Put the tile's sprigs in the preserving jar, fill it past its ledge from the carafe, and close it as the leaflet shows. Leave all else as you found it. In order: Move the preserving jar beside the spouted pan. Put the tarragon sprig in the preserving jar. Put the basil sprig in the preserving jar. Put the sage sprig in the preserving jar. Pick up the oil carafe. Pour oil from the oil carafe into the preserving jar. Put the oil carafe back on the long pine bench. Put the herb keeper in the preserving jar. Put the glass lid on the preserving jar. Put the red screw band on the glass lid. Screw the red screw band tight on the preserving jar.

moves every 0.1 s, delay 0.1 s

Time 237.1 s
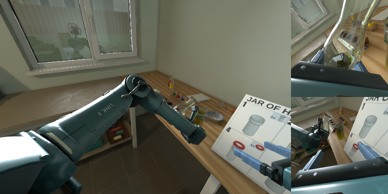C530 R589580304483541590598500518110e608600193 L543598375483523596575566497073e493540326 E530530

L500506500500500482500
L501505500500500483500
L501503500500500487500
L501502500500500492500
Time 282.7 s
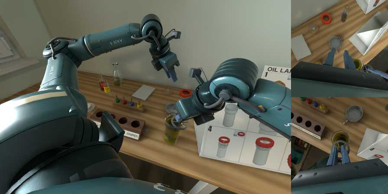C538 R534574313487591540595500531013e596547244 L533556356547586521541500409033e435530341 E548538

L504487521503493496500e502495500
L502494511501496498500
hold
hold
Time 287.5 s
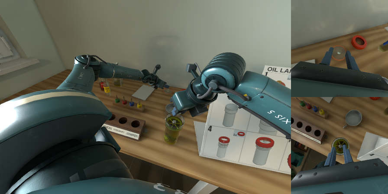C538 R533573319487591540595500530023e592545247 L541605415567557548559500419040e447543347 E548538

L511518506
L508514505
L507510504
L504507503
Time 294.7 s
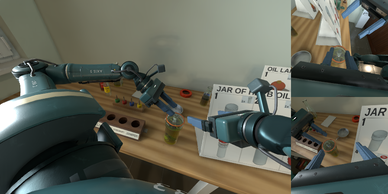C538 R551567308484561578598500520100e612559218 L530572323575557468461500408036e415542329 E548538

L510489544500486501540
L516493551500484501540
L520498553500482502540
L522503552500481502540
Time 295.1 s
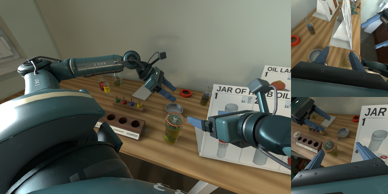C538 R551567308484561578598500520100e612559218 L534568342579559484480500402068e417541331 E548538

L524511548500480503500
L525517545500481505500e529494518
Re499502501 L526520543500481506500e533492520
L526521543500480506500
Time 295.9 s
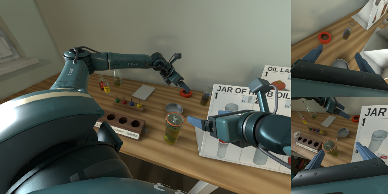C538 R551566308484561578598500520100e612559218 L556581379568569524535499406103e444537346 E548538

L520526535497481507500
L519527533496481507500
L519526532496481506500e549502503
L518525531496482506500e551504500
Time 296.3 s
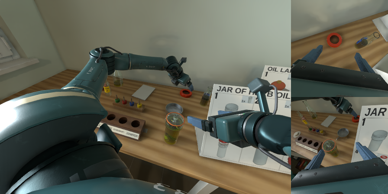C538 R551566308484561578598500520100e612559218 L563590392555576536556498417103e463538350 E548538

L515522527497485506500e546506497
L510517518498490504500
L506509510499494502500
L502504504500497501500
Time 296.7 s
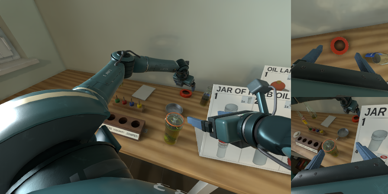C538 R551567308484561578598500520100e612560218 L570600403541581541572499431103e481540349 E548538

hold
L500500500
hold
L501502501
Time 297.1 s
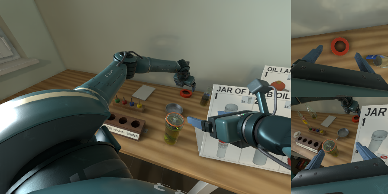C538 R551567308484561578598500520100e612560218 L570601404539582542574500433103e483541348 E548538

L503507502
L506516505
L510524508
L511528509
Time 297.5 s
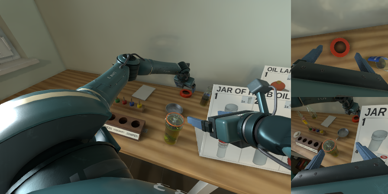C538 R551567308484561578598500520100e612560218 L572605405539582542574500433103e485543348 E548538

L510526508
L508521507
L506516506
L504511504
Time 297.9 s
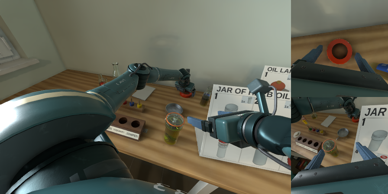C538 R551567308484561578598500520100e612560218 L576615409539582542574500433103e495550344 E548538

L503507503
L501504502
hold
L500500500
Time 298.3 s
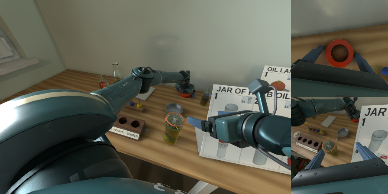C538 R551567308484561578598500520100e612560218 L577618410539582542574500433103e498553342 E548538

L500500500500500500470
hold
hold
hold
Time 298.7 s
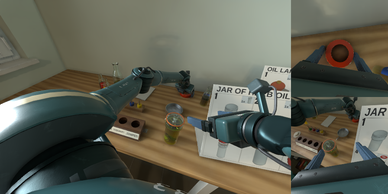C538 R551567308484561578598500520100e612560218 L577618410539582542574500433086e498553342 E548538

hold
hold
hold
hold
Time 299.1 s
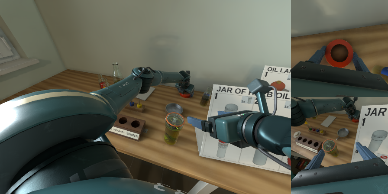C538 R551567308484561578598500520100e612560218 L577618410539582542574500433082e498553342 E548538

L499495499
L499489498
L498479497
L497472495
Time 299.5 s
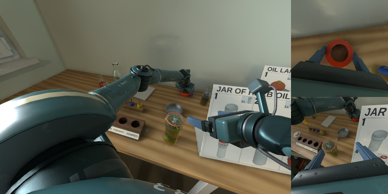C538 R551567308484561578598500520100e612560218 L577616409539582542574500433082e497552343 E548538

L496463494
L497457491
L498452489
L499450488
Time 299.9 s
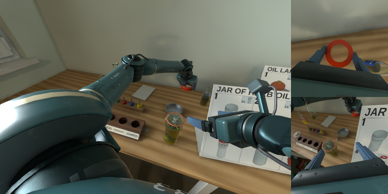C538 R551567308484561578598500520100e612560218 L575598406539582543574500433082e490543346 E548538

L499449488e490472501
L499449488
L499451488
L499455489
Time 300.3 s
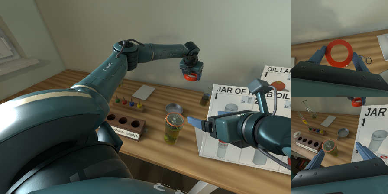C538 R551567308484561578598500520100e612560218 L575580401539582543574500433082e485532347 E548538

L499464492
L499476495
L500489497
hold
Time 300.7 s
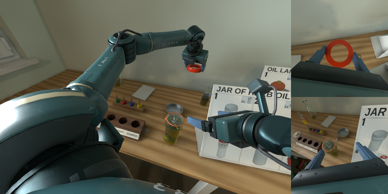C538 R551567308484561578598500520100e612560218 L574564398539582542574500433082e484525346 E548538

hold
hold
hold
B494500500
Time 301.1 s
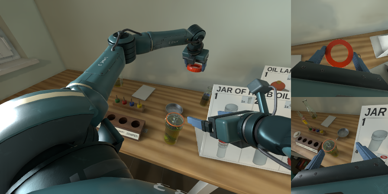C538 R551567308484561578598500520100e612560218 L574564397539582542574500433082e484525346 E548538

B482500500
B468500500
B456499500
B447499500
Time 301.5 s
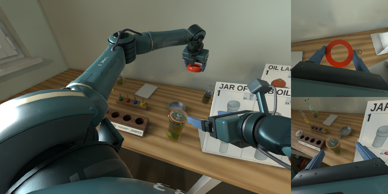C538 R551567308484561578598500520100e614560220 L574564397539582542574500433082e485525348 E548538

B441500500
B436500500
B434500500
R500500500 B435499500
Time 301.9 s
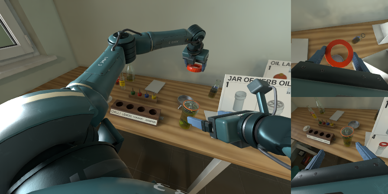C538 R551567308484561578598500520100e615560220 L574564398539582542574500433082e486525349 E548538

B440500500
B447500500
B455500500
B466500500
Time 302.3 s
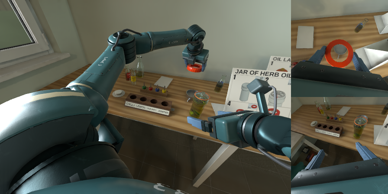C538 R551567308484561578598500520100e612560218 L574563398539582542574500433082e484525346 E548538

B478500500
hold
hold
hold
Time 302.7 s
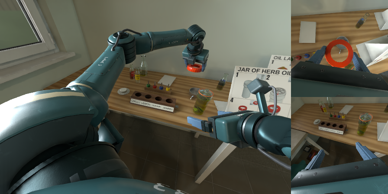C538 R551567308484561578598500520100e613560219 L574563398539582542574500433082e484525347 E548538

hold
hold
hold
hold
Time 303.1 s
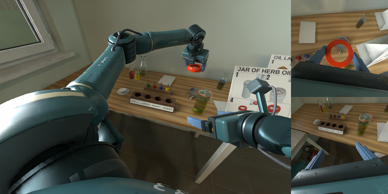C538 R551567308484561578598500520100e612560218 L574564397539582542574500433082e484525346 E548538

hold
R504505505 L498501494
R509511511501500500500 L496502487500501500500
R516520519503501501500 L494502476500503500500
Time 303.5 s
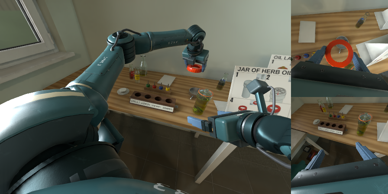C538 R552568309484561578598500520100e612560218 L574564396539582542574500433082e483525347 E548538

R521526525505501501500 L493503467500506500500
R525531530507501501500 L493503460500510500500
R527532533510502502500 L494503457499513501500
R528531534513503502500 L495506456499515501500
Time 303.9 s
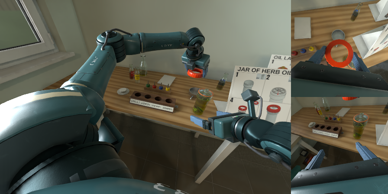C538 R562579320484554583598500519100e611568215 L571565382543581539566500425082e475524348 E548538

R529531534515504502500e488528493 L494510456499516500500
R528531534516504503500 L493514460499515500500
R527530533516503503500 L492516465500514500500
R527530531515503502500 L494514474500511500500
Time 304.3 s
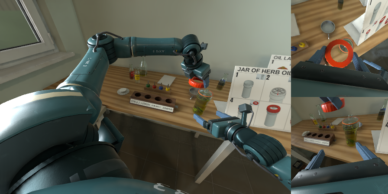C538 R574593334487535593599500514100e606579213 L568570364550582528548500412082e467526348 E548538

R524525528514503502500e476526509 L496509484499507500500
R518519521510503502500e478521509 L498504492
R512512513506502501500e485513507
R506504506504501500500e493505504
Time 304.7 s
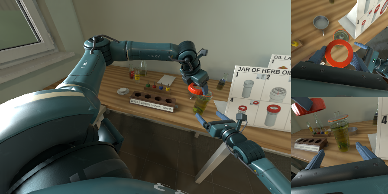C538 R582602344489520597599500511100e597589216 L566573358553582523540500409082e463528349 E548538

Re497502501 L500500500
hold
hold
hold
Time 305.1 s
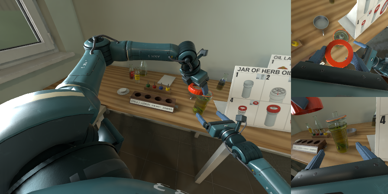C538 R583604345490517598599500510100e595590217 L566573358553582523541500409082e463529349 E548538

hold
hold
L501500501
hold
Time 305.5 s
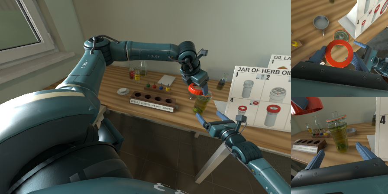C538 R583604345490517598599500510100e595590217 L566573358552582523541500409082e463529349 E548538

hold
hold
R500503506
R501506513
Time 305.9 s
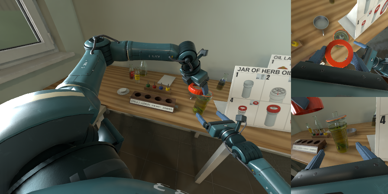C538 R583604346490517598599500510100e595590217 L567573358553582523541500409082e463529349 E548538

R501510522
R501511527
R499509530
R498505529499500500500
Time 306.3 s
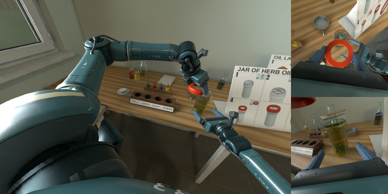C538 R584608355490517598599500510100e593586226 L567573358552582523541500409082e463529349 E548538

R498502527
R498501523
R498500518
R499499512
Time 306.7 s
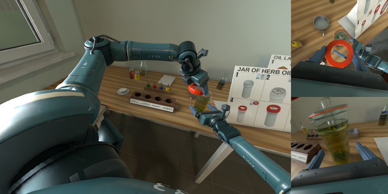C538 R583609365490517598599500510100e588576240 L567573358552582523541500409082e463529349 E548538

R500500506
hold
hold
R500500500500500500460
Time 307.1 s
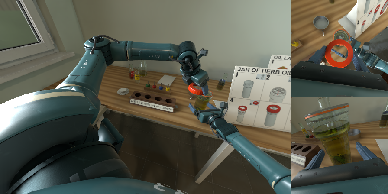C538 R583608368490517598599500510100e585573244 L567573358553582523541500409082e463529349 E548538

R500500500500500500460
R500500500500500500460
R500500500500500500462
hold
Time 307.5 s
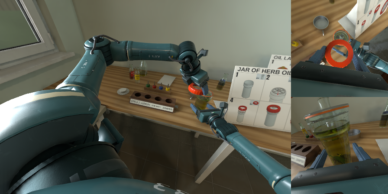C538 R583608368490517598599500510081e585573244 L567573358553582523541500409082e463529349 E548538

hold
hold
hold
hold
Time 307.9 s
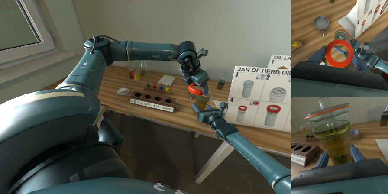C538 R583608368490517598599500510062e585573244 L567573358553582523541500409082e463529349 E548538

hold
L505500502
L511500504
L519501508e519497500
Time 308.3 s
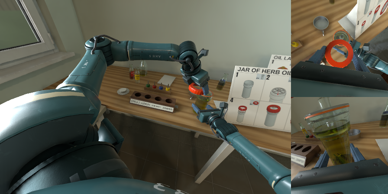C538 R583608368490517598599500510062e585573244 L568573359553582523541500409082e464529349 E548538

L525502511e525495499
L528503512e528499499
L527504511e527503499
L520508508e520505499
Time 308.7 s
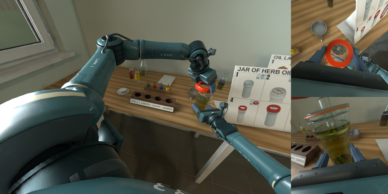C538 R583608368490517598599500510062e585573244 L577573362552582523540500409082e473527348 E548538

L512511505e512504499
L505512503
L502511501
L500511500
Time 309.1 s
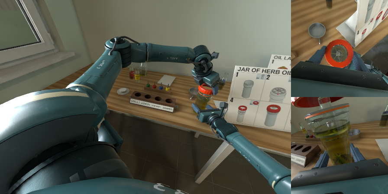C538 R583608368490517598599500510062e585573244 L583578365552582523540500409082e480529348 E548538

L499509500
L499506500
L500504500
hold
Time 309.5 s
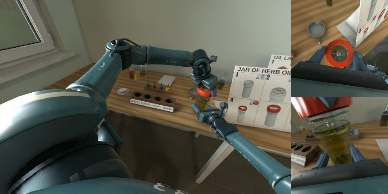C538 R583608368490517598599500510062e585573244 L583582365553582523541500409082e480531348 E548538

hold
hold
L500501500
L500502500
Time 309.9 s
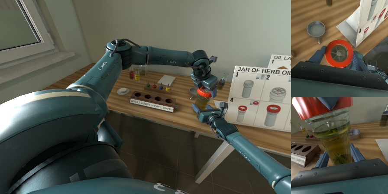C538 R583608368490517598599500510062e585573244 L583582365552582523541500409082e480531348 E548538

L500504500500502500500
L500504500500508500500
L500504500500515500500
L501500500500519499500
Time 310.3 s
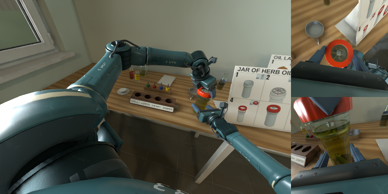C538 R583608368490517598599500510062e585573244 L583583365554582519533500406082e479532348 E548538

L501499499500518499518
L501499500500511499500
L500500500500504500500
hold
